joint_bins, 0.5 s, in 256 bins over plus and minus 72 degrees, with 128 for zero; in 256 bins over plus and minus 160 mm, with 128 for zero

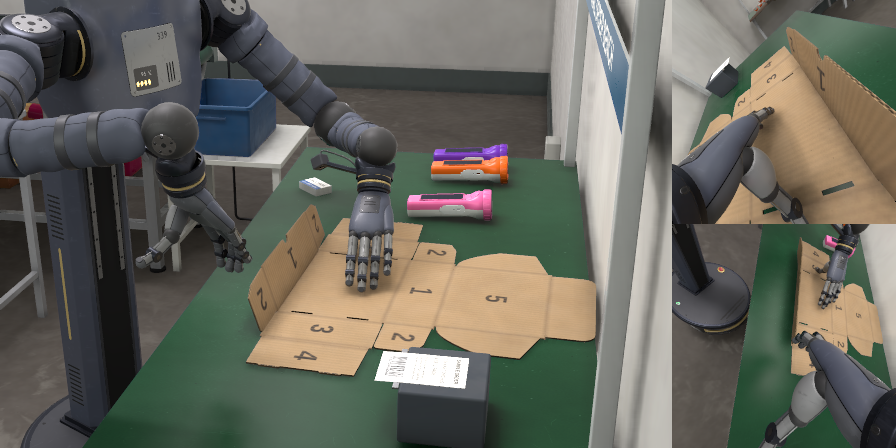R joints 69 55 -63 87 93 -93 -58, 516 -325 906, -6 -35 -94, 0 94 -35, 96, tips 16 -36 107, 21 130 107, 4 130 109, -13 131 104, -30 123 85. L joints 35 30 -45 95 57 -65 -20, 527 86 762, 0 0 -100, -50 87 0, 96, tips 15 36 106, 25 -139 102, 4 -147 108, -15 -131 109, -36 -120 88. Torso joints 646. Base. Camera 1453 -1186 1478, -57 73 -37, 79 61 -1

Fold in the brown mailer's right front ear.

109 157 129 157 157 147 131 255 128 128 128 128 128 128 128 128 128 128 128 128 128 128 128 129 124 124 123 131 129 120 255 128 128 128 128 128 128 128 129 130 126 130 130 128 128 128 128 128 128 128
